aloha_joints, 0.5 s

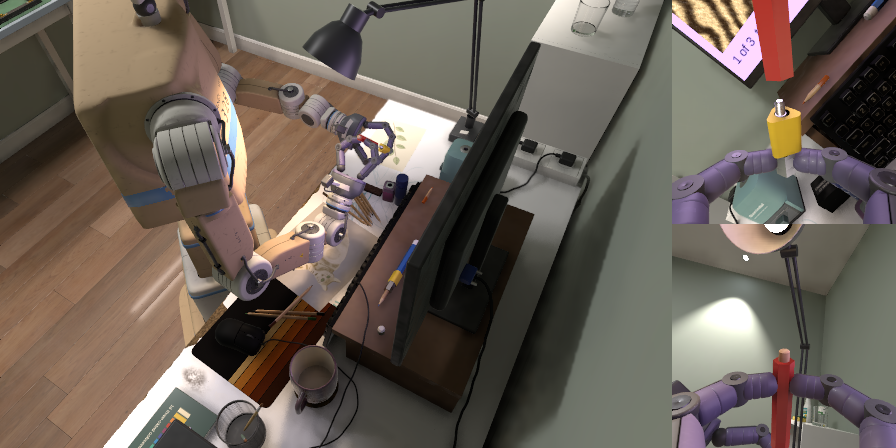R joints -1 9 -31 78 -3 61 87, 392 -83 274, 57 48 67, 53 -84 15, 7, tips 0 -13 129, 0 11 130. L joints 14 3 -33 81 -20 -4 53, 476 -58 178, 62 -78 -13, -60 -35 -72, 9, tips 0 14 130, 0 -11 131. Torso joints 555. Base. Camera 79 -846 1020, 18 58 -79, 94 -33 -3
[0.251, 0.059, -0.583, 1.407, -0.355, -0.076, 0.928, 0.07, 0.000, 0.014, 0.130, 0.000, -0.011, 0.131, -0.013, 0.164, -0.540, 1.358, -0.048, 1.064, 1.521, 0.06, 0.000, -0.013, 0.129, 0.000, 0.011, 0.130, 0.555, 0.000, 0.000, 0.000]

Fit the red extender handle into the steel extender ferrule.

[0.251, 0.059, -0.582, 1.406, -0.356, -0.076, 0.928, 0.00, 0.000, -0.007, 0.115, 0.000, 0.022, 0.096, -0.012, 0.164, -0.540, 1.357, -0.048, 1.063, 1.521, 0.00, 0.000, 0.008, 0.113, 0.000, -0.020, 0.102, 0.555, 0.001, 0.002, -0.018]
